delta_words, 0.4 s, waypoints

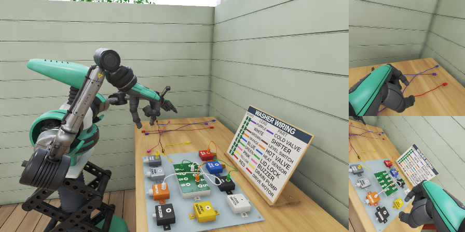R -89 217 586, 1 100 0, 80 -1 60, 15, tips 15 26 125, 15 68 125, 7 44 74, -10 40 66, -21 39 59. L 7 418 1375, 70 71 9, 12 0 -99, 15, tips 15 -26 124, 15 -68 126, 7 -44 74, -10 -40 66, -22 -39 59. Base. Camera 594, 0 32 95, 100 0 0

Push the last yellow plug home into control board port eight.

R left 1t500500500i500500500m500500500r500500500l501500499 L left 1 up 1 tipaway 0 open 1t499501501i500500500m500500500r500500500l500500499 B477416475
